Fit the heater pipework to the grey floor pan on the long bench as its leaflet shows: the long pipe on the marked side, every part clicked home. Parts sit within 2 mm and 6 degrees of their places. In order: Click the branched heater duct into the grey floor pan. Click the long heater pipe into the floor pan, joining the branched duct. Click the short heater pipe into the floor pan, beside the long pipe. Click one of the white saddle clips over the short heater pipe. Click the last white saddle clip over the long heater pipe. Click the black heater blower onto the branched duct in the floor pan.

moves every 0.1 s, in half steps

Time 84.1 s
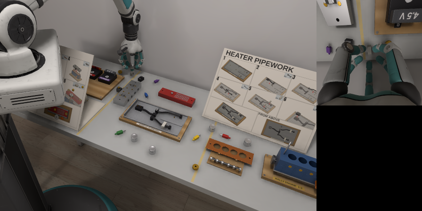C540 R473667536500600501481499598038t500473647i525492646m516522646r484522647l475492646e444528472

R500494500498482502500
R498496498498488502500
R498496498
hold
hold
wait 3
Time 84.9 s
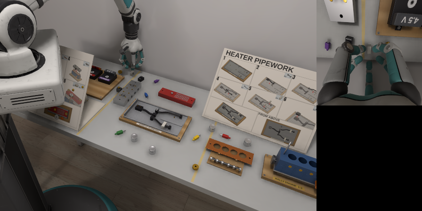C540 R473667536500600500474500597038t500473647i525492646m516522646r484522647l475492646e444529472

hold
R502504502500504498500
R503512507502506498500
R501528506
R500542500500502500500
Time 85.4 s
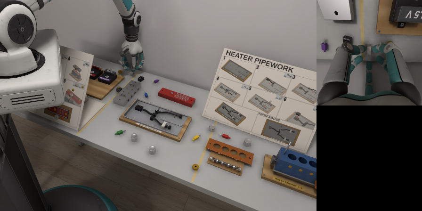C540 R473671537500600500477500597038t500473647i525492646m516522646r484522647l475492646e444532474

R498540498500502500500
R498526498
R500510498
hold
R498498498
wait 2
